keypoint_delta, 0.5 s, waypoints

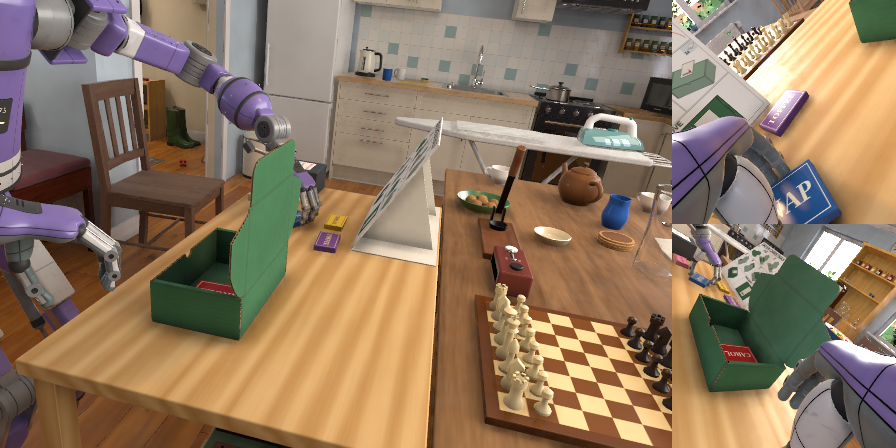R -285 316 520, 22 96 14, 81 -27 52, 52, tips 15 13 125, 21 80 125, 4 80 125, -13 81 122. L -59 431 1129, 0 100 0, -79 0 62, 55, tips 15 -10 124, 21 -80 125, 4 -79 125, -13 -79 122. Base. Camera 1230, 4 36 93, 99 -11 0

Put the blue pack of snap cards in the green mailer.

Rt500500500i500500500m500499500r500500500 L500490500513499490487499510t500481498i500511499m500507499r500503500 B500500500
